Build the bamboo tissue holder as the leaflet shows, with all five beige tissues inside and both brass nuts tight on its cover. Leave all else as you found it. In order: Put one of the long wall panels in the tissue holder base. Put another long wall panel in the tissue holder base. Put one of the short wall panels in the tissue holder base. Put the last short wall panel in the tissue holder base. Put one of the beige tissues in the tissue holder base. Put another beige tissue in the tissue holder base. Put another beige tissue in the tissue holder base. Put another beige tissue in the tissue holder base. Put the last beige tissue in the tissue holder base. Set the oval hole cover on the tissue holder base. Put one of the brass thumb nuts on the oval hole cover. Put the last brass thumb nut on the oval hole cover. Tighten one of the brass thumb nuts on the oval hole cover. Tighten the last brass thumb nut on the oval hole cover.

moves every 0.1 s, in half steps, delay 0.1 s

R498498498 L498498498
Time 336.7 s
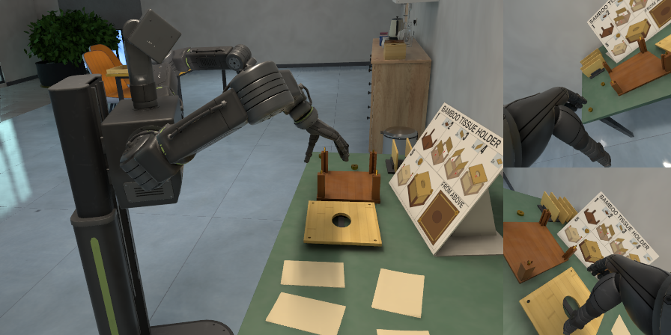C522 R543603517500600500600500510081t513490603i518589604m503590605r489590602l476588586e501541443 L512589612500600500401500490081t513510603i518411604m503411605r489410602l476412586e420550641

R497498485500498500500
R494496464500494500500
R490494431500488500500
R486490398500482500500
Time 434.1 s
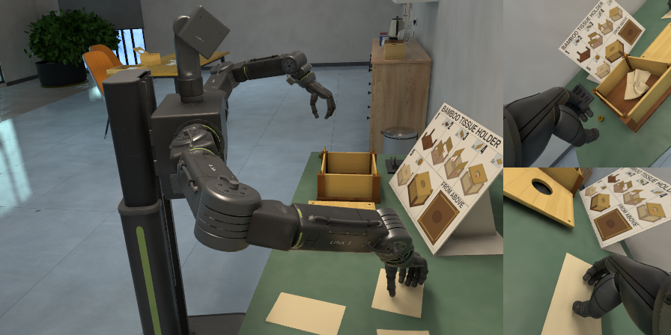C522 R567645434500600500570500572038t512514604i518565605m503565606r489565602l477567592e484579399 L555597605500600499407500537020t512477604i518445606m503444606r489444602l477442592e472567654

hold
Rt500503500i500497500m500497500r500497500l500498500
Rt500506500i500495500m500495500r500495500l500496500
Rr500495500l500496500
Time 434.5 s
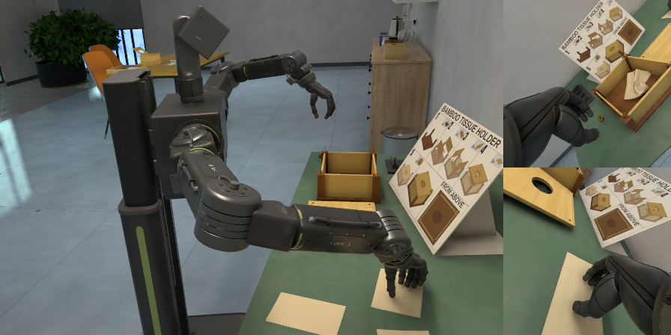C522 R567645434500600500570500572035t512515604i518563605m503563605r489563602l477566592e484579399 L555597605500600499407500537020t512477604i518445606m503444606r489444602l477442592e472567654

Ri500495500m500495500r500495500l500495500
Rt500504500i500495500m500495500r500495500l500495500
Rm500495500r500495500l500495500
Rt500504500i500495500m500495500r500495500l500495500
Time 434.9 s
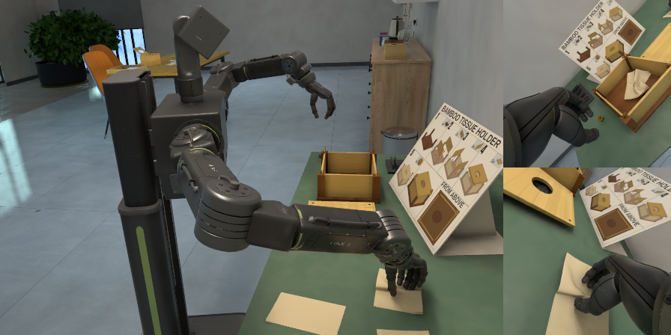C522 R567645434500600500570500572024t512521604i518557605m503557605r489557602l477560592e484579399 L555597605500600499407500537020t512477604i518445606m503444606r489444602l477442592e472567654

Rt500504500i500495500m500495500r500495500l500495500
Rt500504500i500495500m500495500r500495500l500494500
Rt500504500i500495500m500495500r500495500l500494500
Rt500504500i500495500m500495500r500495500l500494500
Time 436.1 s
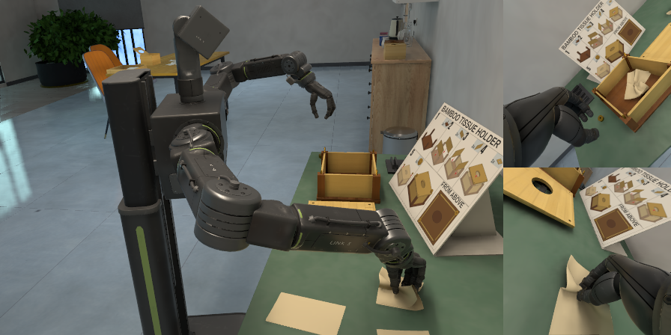C522 R567645434500600500570500572000t512531606i518543606m503541606r489538603l477540592e484579399 L555597605500600499407500537020t512477604i518445606m503444606r489444602l477442592e472567654

Rt502522492i499489496m501493497
R498500498t503528488i498486494m501492495
R498482498
R498460498m501492496
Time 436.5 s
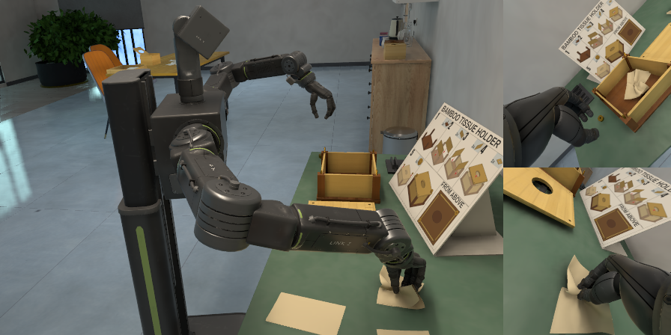C522 R567645434500600500570500572000t512532605i519541605m502540606r489538602l477540592e484579399 L555597605500600499407500537020t512477604i518445606m503444606r489444602l477442592e472567654

R498424500
R497396504
R499382518e492478501
R500384535e502474502
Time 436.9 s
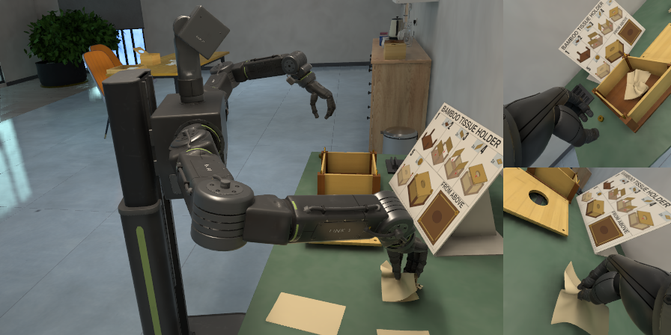C522 R567634434500600500570500572000t512532605i519541605m502540606r489538602l477540592e482578399 L555597605500600499407500537020t512477604i518445606m503444606r489444602l477442592e472567654

R500406547
R499432551
R500460536
R498478522
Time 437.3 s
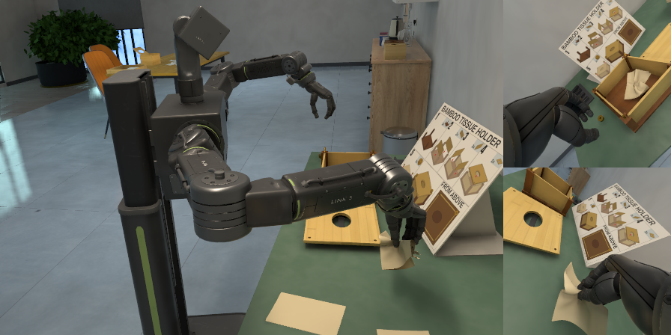C522 R567620441500600500570500572000t512532605i519541605m502540606r489538602l477540592e482574399 L555597605500600499407500537020t512477604i518445606m503444606r489444602l477442592e472567654

hold
R497496504
hold
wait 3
R500496522500498500500
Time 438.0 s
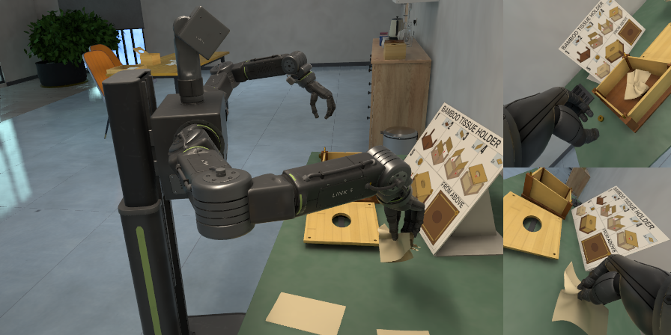C522 R567618442500600500570500572000t512532605i519541605m502540606r489538602l477540592e483574399 L555597605500600499407500537020t512477604i518445606m503444606r489444602l477442592e472567654

R500494549500496500500
R503488586500494500500
R504486616500492500500
R504482637500490500500e570462531
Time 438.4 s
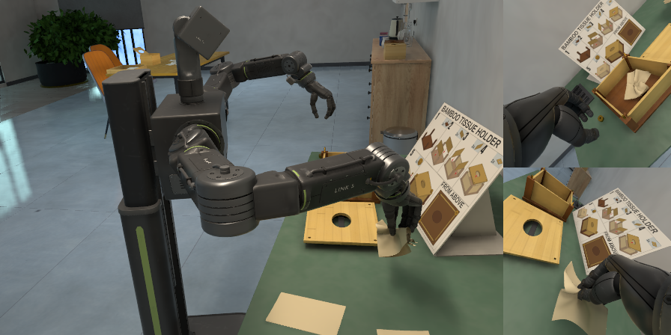C522 R567617448500600500569500573000t512532605i519541605m502540606r489538602l477540592e485572400 L555597605500600499407500537020t512477604i518445606m503444606r489444602l477442592e472567654

R503482645502488500500e575454538
R502482649502488498500
R502482649502488498500
R502482649502488498500
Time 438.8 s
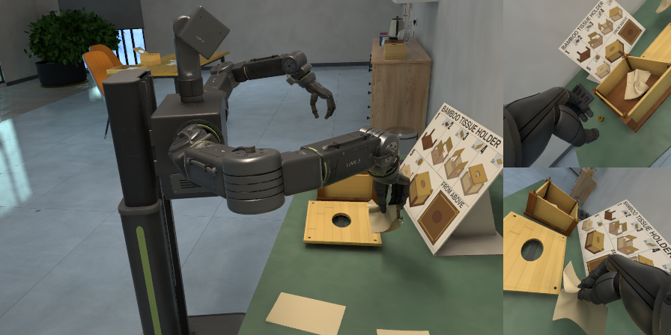C522 R568615470499600500564501576000t512532605i519540605m502540606r489538602l477540592e496566406 L555597605500600499407500537020t512477604i518445606m503444606r489444602l477442592e472567654

R502482649502488500500e589454573
R502482651502488500500e587452582
R502482651500488500500
R504482651500488498500
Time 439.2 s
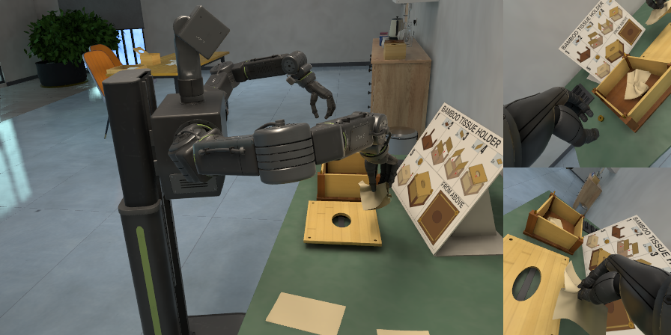C522 R569612493499600500559501581000t512532605i519540605m502540606r489538602l477540592e510559416 L555597605500600499407500537020t512477604i518445606m503444606r489444602l477442592e472567654

R504482649502488498500
R504484649502488498500e572472610
R502488649502488498500e567476617
R504490651502488498500e560480622
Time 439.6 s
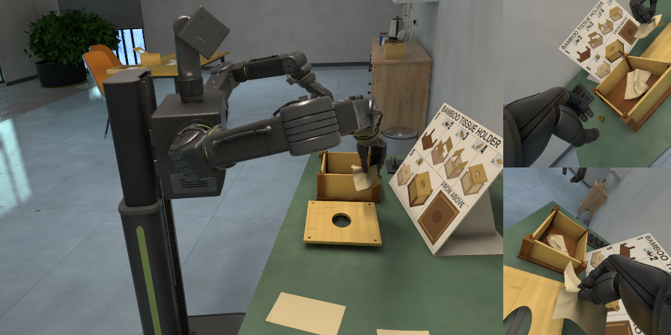C522 R570610516499600499554501584000t512532605i519540605m502540606r489538602l477540592e522553432 L555597605500600499407500537020t512477604i518445606m503444606r489444602l477442592e472567654

R504494651502488498500
R504498651502488498500
R504502649502490498500
R504506649502490498500e535516636
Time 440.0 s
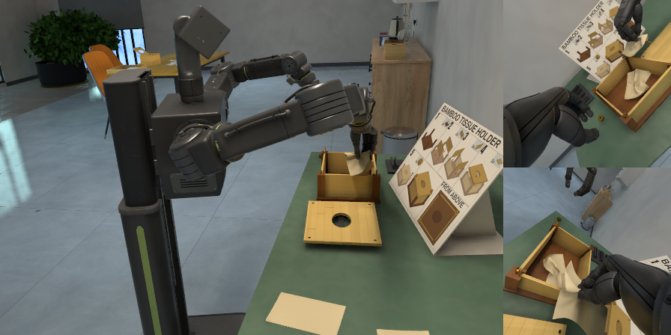C522 R570609540499600499548501588000t512532605i519540605m502540606r489538602l477540592e531551451 L555597605500600499407500537020t512477604i518445606m503444606r489444602l477442592e472567654

R503506645502490498500e527522637
R502506626502490498500e517522621
R500504602502492498500
R501502563
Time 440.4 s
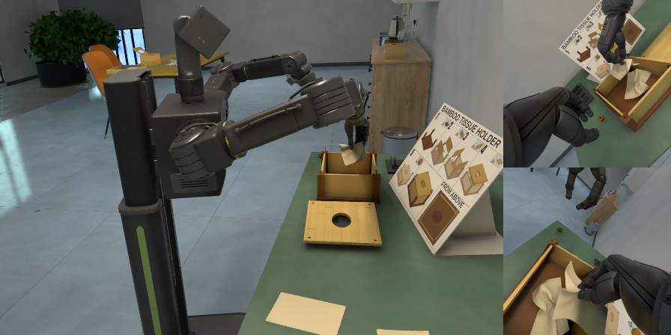C522 R571610562499600499543501590000t512532605i519540605m502540606r489538602l477540592e535554472 L555597605500600499407500537020t512477604i518445606m503444606r489444602l477442592e472567654

R500500533
hold
hold
R498498500
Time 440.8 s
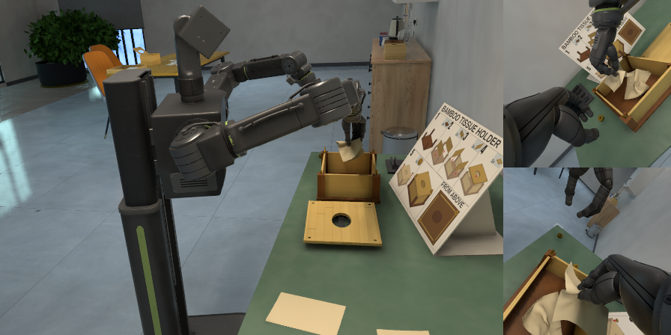C522 R571610570499600500541500591000t511533605i519540605m502540606r489538602l477540592e536556479 L555597605500600499407500537020t512477604i518445606m503444606r489444602l477442592e472567654

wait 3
R499498496
R499498494
hold
hold
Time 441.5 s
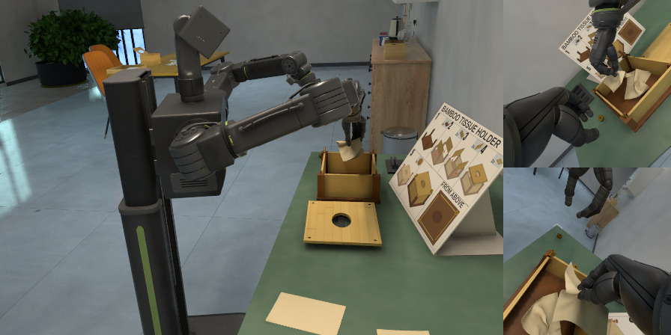C522 R571610570500600500541500591000t511532605i519540605m502540606r489538602l477540592e536556479 L555597605500600499407500537020t512477604i518445606m503444606r489444602l477442592e472567654

hold
hold
R496518497
R496540497
R496574497
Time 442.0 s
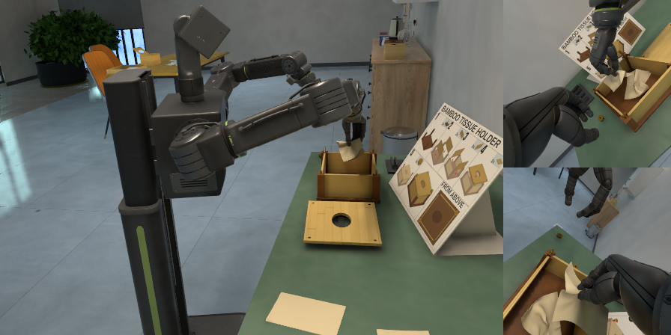C522 R571611570500600500541500591000t511532605i519540605m502540606r489538602l477540592e536556479 L555597605500600499407500537020t512477604i518445606m503444606r489444602l477442592e472567654

R496598499e510544512
R496616499e511552516
R496620499e511556520
R496606497e509552518
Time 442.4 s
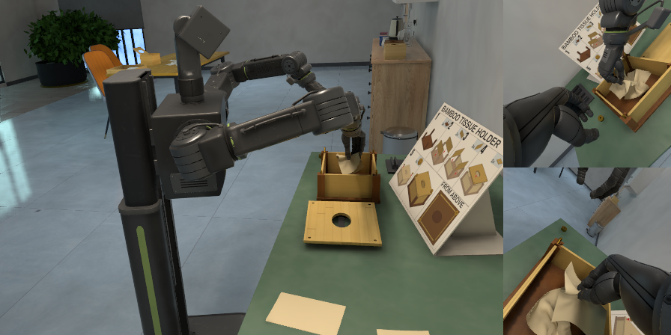C522 R571624570500600500541500591000t511532605i519540605m502540606r489538602l477540592e537562480 L555597605500600499407500537020t512477604i518445606m503444606r489444602l477442592e472567654

R496586497
R496554497t503517493i498494497m502498497r500505500l499504500
Rt502501497i499507500m501509499r499511501l498511501
Rt501490499i499512500m500516500r500515500l499520501
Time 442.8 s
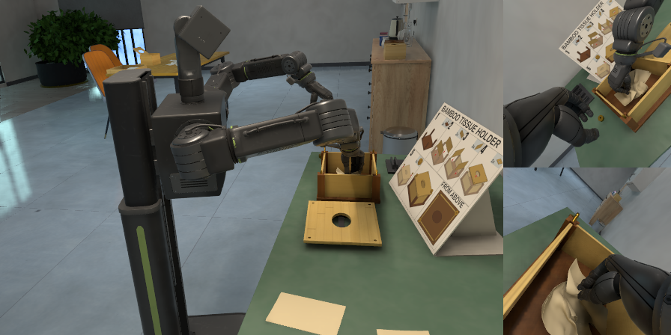C522 R571639570499600500541500591000t511532605i519541605m502540606r489539602l477540592e539569482 L555597605500600499407500537020t512477604i518445606m503444606r489444602l477442592e472567654

Rt502487500i500517500m501513500r500515500l501514500
Rt501487501i500515500m501511500r501509499l501508499
Rt500494500i500507500m501505500r501506500l501503499
Rt500499500m500502500
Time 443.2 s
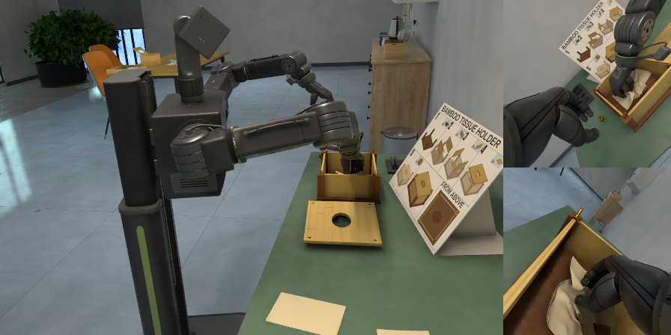C522 R571640570500600500541500591024t513521605i518558605m503557605r489556602l476558592e539569482 L555597605500600499407500537020t512477604i518445606m503444606r489444602l477442592e472567654

hold
Ri500499500
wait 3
R496476497t500494500i500506500m500506500r500506500l500506500
R496450497t500493500i500507500m500507500r500507500l500507500
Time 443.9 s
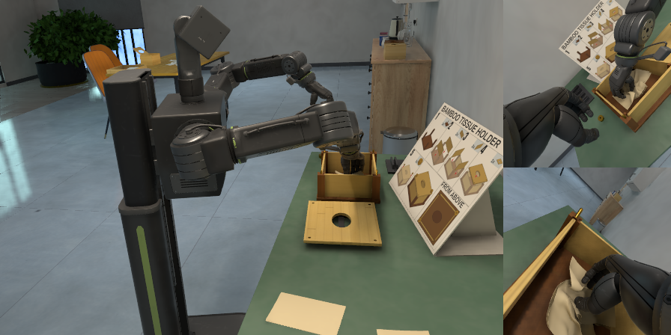C522 R571640570500600500541500591024t513521605i518558605m503558605r490558602l476559592e539569482 L555597605500600499407500537020t512477604i518445606m503444606r489444602l477442592e472567654

R496410497
R495386491e491444482
R490386464500502500500
R484406428500504500500
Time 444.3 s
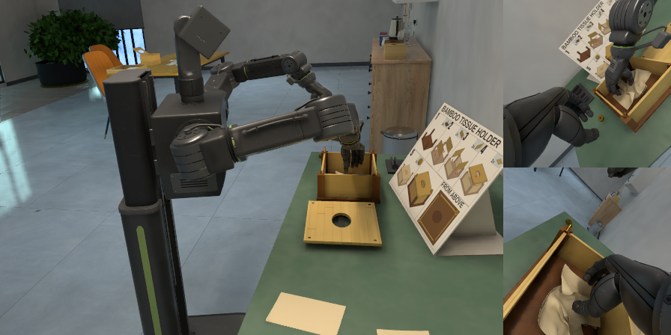C522 R571627570500600500541500591038t513514605i518564605m503564605r490565603l476566592e537561479 L555597605500600499407500537020t512477604i518445606m503444606r489444602l477442592e472567654

R476440392500506500500
R472468369500508500500e475456380
R469486356500508500500e468466372
R465496352500508502500e460476369
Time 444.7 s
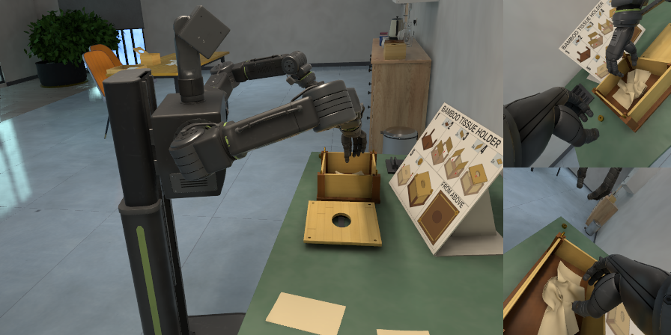C522 R568618557501600501544499590038t513514605i518564605m503565605r490565603l476566592e535555466 L555597605500600499407500537020t512477604i518445606m503444606r489444602l477442592e472567654

R462500349500508502500e452484368
R457504350498510502500
R455506352498510502500
R451510353498510502500
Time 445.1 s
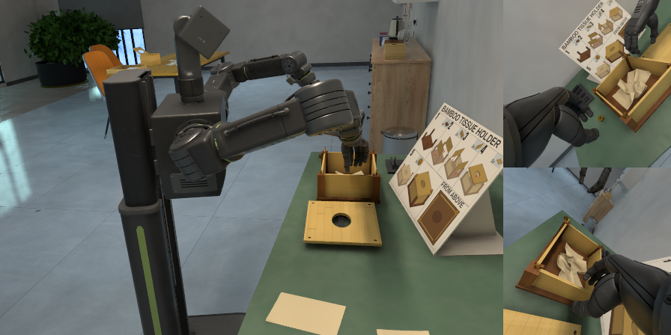C522 R564617534501600501548499588038t513514605i518564605m503565605r490565603l476566592e528551445 L555597605500600499407500537020t512477604i518445606m503444606r489444602l477442592e472567654

R449514355500508502500e417520374
R444516356500508502500e406528376
R440518359500508502500e396548376
R438520359500510502500e385568380
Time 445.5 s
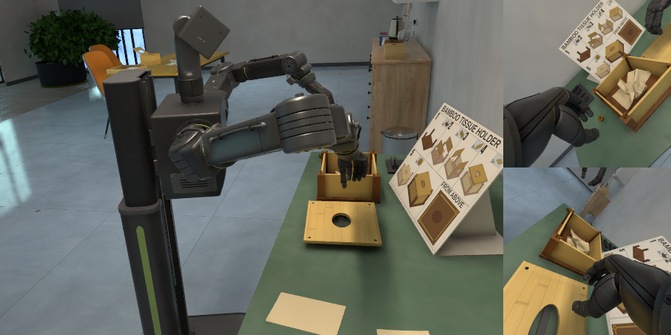C522 R557619511501600501553499585038t513514605i518564605m503565605r490565603l476566592e516553425 L555597605500600499407500537020t512477604i518445606m503444606r489444602l477442592e472567654

R435522361498510502500e374580388
R435522361498510502500e359592400
R435522361498508502500
R435524361498508502500
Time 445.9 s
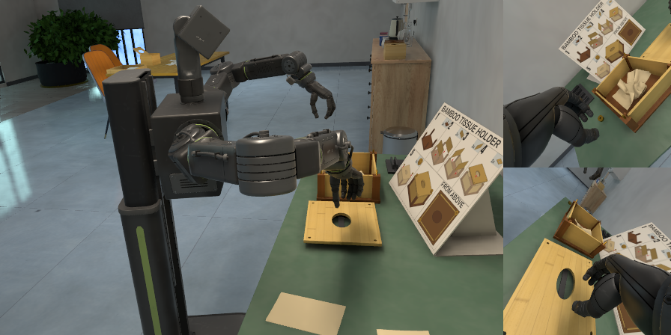C522 R548622489501600501557499582038t513514605i518564605m503565605r490565603l476566592e497564406 L555597605500600499407500537020t512477604i518445606m503444606r489444602l477442592e472567654

R435524363500508502500
R435524363500510502500
R435524363497510504500
R435524363497510504500
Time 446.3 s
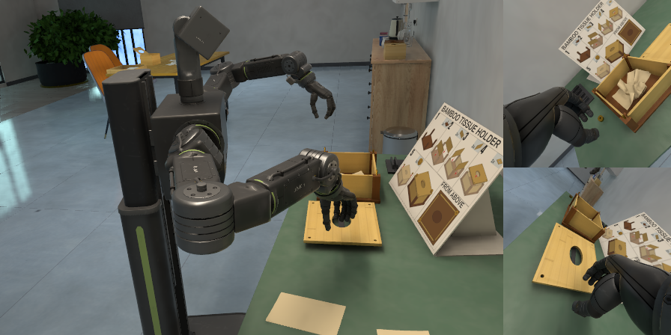C522 R539625468501600501561498579038t513514605i518564605m503565605r490565603l476566592e471580397 L555597605500600499407500537020t512477604i518445606m503444606r489444602l477442592e472567654

R435522363497508504500e356580523
R435522363498508502500e368576535
R435522363500508502500e382552538
R435526363500510502500e394518536
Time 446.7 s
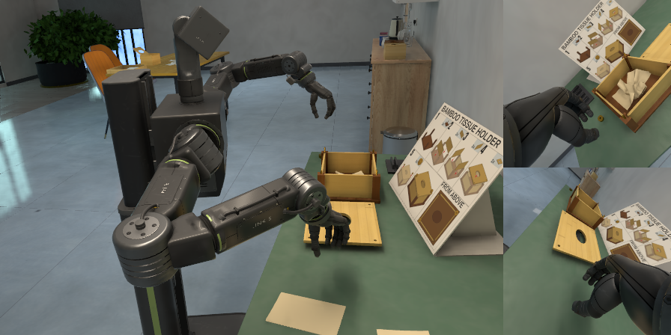C522 R529628447501600501565499576038t513514605i518564605m503565605r490565603l476566592e448593399 L555597605500600499407500537020t512477604i518445606m503444606r489444602l477442592e472567654

R438532369e409496531
R444538382498508502500e430490526
R458544415e454498520
R474546451e476500512
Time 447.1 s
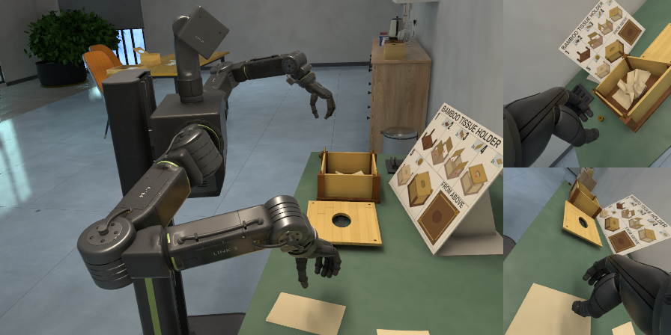C522 R521633426501600501568498573038t513514605i518564605m503565605r490565603l476566592e433596404 L555597605500600499407500537020t512477604i518445606m503444606r489444602l477442592e472567654

R488534478
R495520491
hold
hold
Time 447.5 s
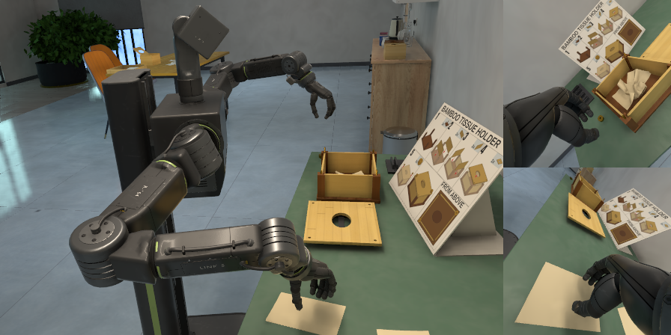C522 R518639420500600501569499572038t513514605i518564605m503565605r490565603l476566592e430596406 L555597605500600499407500537020t512477604i518445606m503444606r489444602l477442592e472567654

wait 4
R498500502
R497500504
hold
hold
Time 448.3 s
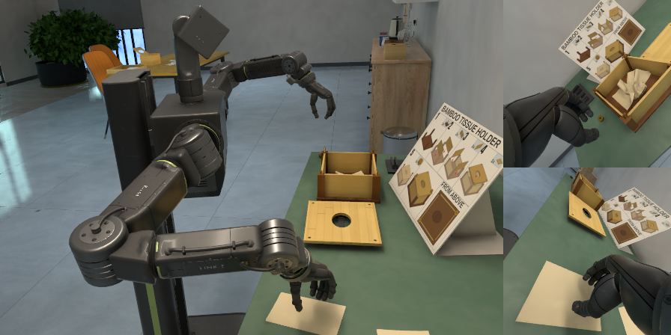C522 R518639420500600500569500572038t513514605i518564605m503565605r490565603l476566592e430596406 L555597605500600499407500537020t512477604i518445606m503444606r489444602l477442592e472567654

hold
R500506500
R500512500
R500522500
R498530500
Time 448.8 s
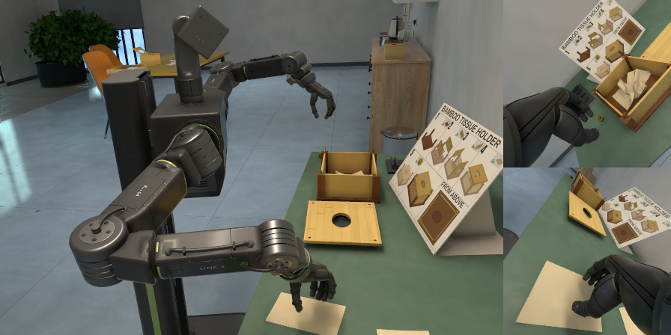C522 R518640420500600500569500572038t513514605i518564605m503565605r490565603l476566592e430596406 L555597605500600499407500537020t512477604i518445606m503444606r489444602l477442592e472567654

R498530500
R498526500
hold
hold
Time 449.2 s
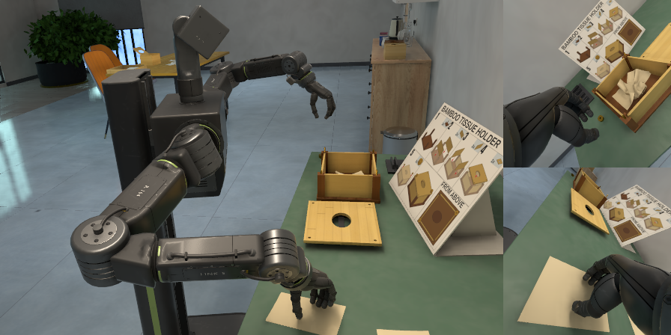C522 R518644420500600500569500572038t513514605i518564605m503565605r490565603l476566592e430596406 L555597605500600499407500537020t512477604i518445606m503444606r489444602l477442592e472567654

hold
R498502502t500504500i500498500m500497500r500497500l501499500
Rt500506500i500495500m500495500r500495500l501497500
Rr500494500
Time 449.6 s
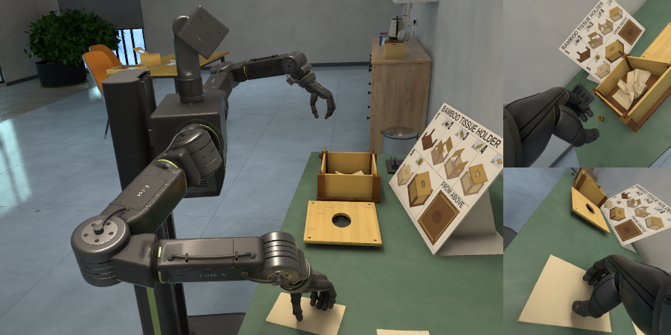C522 R518645420500600500569500572036t513515605i518564605m503563605r490564603l477566592e430596406 L555597605500600499407500537020t512477604i518445606m503444606r489444602l477442592e472567654

Rt500505500i500496500m500495500r500494500l500497500
Rt500505500i500496500m500495500r500494500l500497500
Ri500496500m500495500r500494500l500497500
Rt500505500i500496500m500495500r500494500l500497500
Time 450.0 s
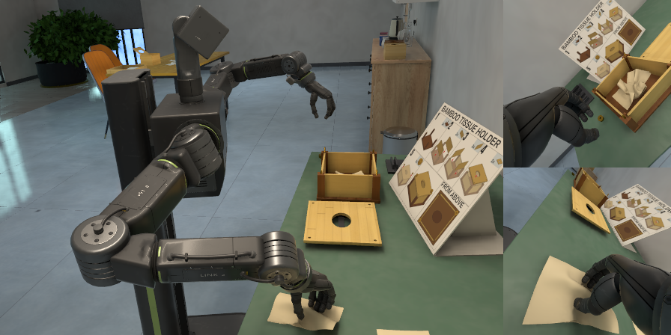C522 R518645421500600500569500572025t513520605i518558605m503557605r490556603l477562592e430596406 L555597605500600499407500537020t512477604i518445606m503444606r489444602l477442592e472567654

Rt500505500i500496500m500495500r500494500l500496500
Rt500505500i500496500m500495500r500494500l500496500
Rt500505500i500495500m500495500r500494500l500495500
Rt500506500i500495500m500495500r500494499l500494500
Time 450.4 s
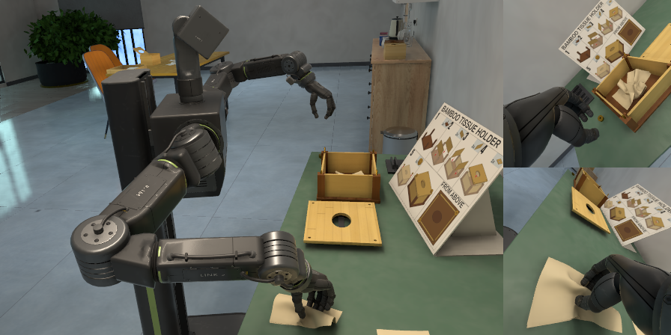C522 R518645421500600500569500572016t512524605i518553605m503551605r490549603l477557592e430596406 L555597605500600499407500537020t512477604i518445606m503444606r489444602l477442592e472567654

Rt500506500i500495500m500495500r500494499l500494500
Rt500507500i500495500m500495500r500494500l500494500
Rt500507499i500495500m500495500l500494500
Rt500508499i500495500m500495500r500496500l500494500
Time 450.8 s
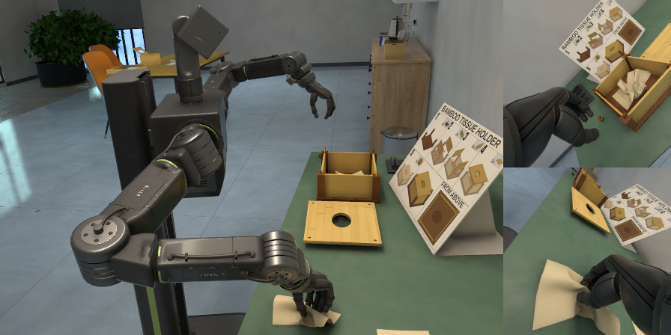C522 R518645421500600500569500572004t512529605i518547605m503545605r490542602l477550592e430596406 L555597605500600499407500537020t512477604i518445606m503444606r489444602l477442592e472567654

Rt501507500i500495500m500494500l500494499
Rt501506500i500494499m500495500l500494499
Rt501502499i500493498l500495500
R498504498t501513496i499493498m501496498
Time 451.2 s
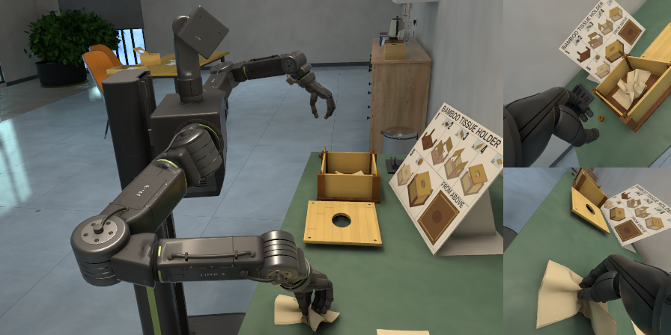C522 R518645421500600500569500572000t512532606i518544606m503541607r490538602l476543592e430596406 L555597605500600499407500537020t512477604i518445606m503444606r489444602l477442592e472567654

Rt502521492i498490496m501494496
R498500498t503528489i498487495m501493496
R498484500
R498460500
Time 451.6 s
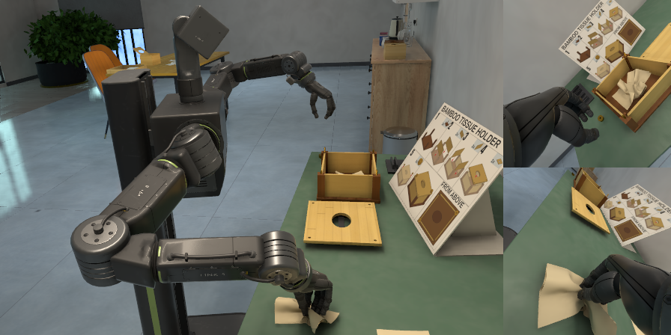C522 R518645421500600500569500572000t512533606i516543606m503541606r490538602l477540592e430596406 L555597605500600499407500537020t512477604i518445606m503444606r489444602l477442592e472567654

R498426500
R500396502e499472494
R503384517e508450487
R511386532500500500500e513444484
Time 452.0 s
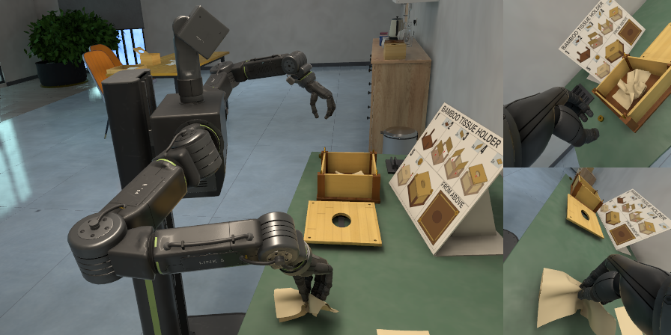C522 R518634420500600500569500572000t512533606i516543606m503541606r490538602l477540592e430594405 L555597605500600499407500537020t512477604i518445606m503444606r489444602l477442592e472567654

R514406545e521446483
R518432550e521462485
R511460539
hold
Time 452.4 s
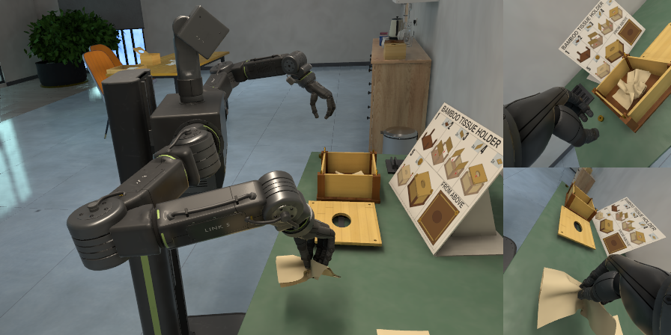C522 R520620427500600500569500572000t512533606i516543606m503541606r490538602l477540592e432586403 L555597605500600499407500537020t512477604i518445606m503444606r489444602l477442592e472567654

hold
R499496504
hold
hold
R511494520500502500500
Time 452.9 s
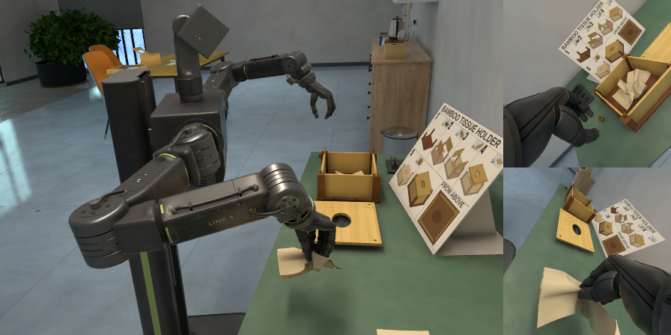C522 R521618429500600500569500572000t512533606i516543606m503541606r490538602l477540592e434585402 L555597605500600499407500537020t512477604i518445606m503444606r489444602l477442592e472567654

R525488541500504500500
R546480573500506500500
R562474598500508500500
R573472616500510500500
